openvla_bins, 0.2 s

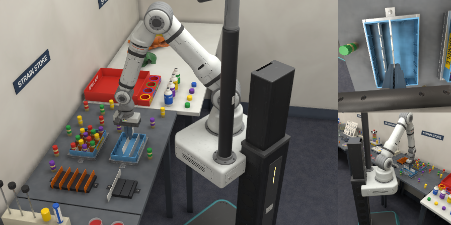R -179 106 1815, 3 82 57, -98 -10 20, 1. Base. Camera 1190, -4 -82 -57

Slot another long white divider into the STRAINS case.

128 129 129 128 128 128 1 128 128 128
